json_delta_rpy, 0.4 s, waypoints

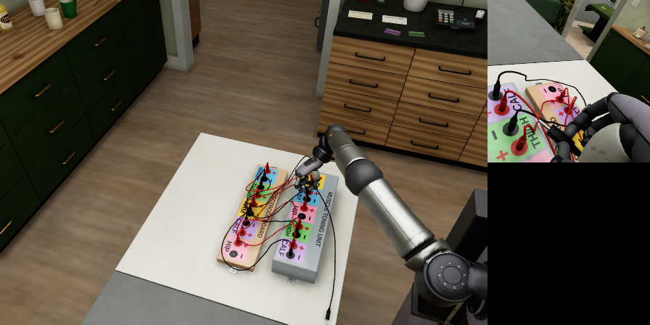R -270 -507 188, 34 17 -93, 46 -89 0, 0, tips 15 30 90, 15 47 92, 5 38 53, -8 36 47. Base. Camera 646 -417 1185, -68 -22 -69, -32 95 1

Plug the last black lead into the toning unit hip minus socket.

{"arm": {"position": {"x": 3.7, "y": 10.1, "z": 7.1}, "rotation": {"roll": -6.9, "pitch": 16.3, "yaw": -3.0}, "thumb": {"thumb_x": 4.4, "thumb_y": 24.8, "thumb_z": -18.3}, "index": {"index_x": 6.0, "index_y": -24.0, "index_z": -20.3}, "middle": {"middle_x": 0.0, "middle_y": 0.1, "middle_z": 0.0}, "ring": {"ring_x": 0.0, "ring_y": 0.0, "ring_z": -0.1}}, "base": {"forward": 0.2, "left": 0.0, "turn_left": 0.0}}
